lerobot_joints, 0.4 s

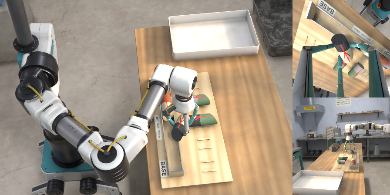R joints 102 51 -91 116 95 -91 -31, 565 -204 901, 0 0 -100, -10 99 0, 51, tips 0 -32 198, 31 18 200, -26 9 198. Torso joints 269. Camera 470 -1030 2228, -3 59 -80, 100 -3 -6
{"j1.pos": 102.3, "j2.pos": 50.7, "j3.pos": -91.4, "j4.pos": 115.6, "j5.pos": 94.5, "j6.pos": -91.2, "j7.pos": -31.1, "grip.pos": 29, "thumb_x.pos": 0.0, "thumb_y.pos": -32.0, "thumb_z.pos": 197.8, "index_x.pos": 31.5, "index_y.pos": 18.3, "index_z.pos": 200.3, "middle_x.pos": -26.1, "middle_y.pos": 9.2, "middle_z.pos": 197.6, "t1.pos": 268.5}

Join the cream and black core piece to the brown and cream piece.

{"j1.pos": 101.8, "j2.pos": 47.4, "j3.pos": -90.1, "j4.pos": 121.1, "j5.pos": 95.4, "j6.pos": -91.6, "j7.pos": -42.2, "grip.pos": 21, "thumb_x.pos": 0.0, "thumb_y.pos": -25.0, "thumb_z.pos": 196.5, "index_x.pos": 6.3, "index_y.pos": 2.6, "index_z.pos": 192.7, "middle_x.pos": -10.1, "middle_y.pos": 10.2, "middle_z.pos": 194.6, "t1.pos": 268.6}
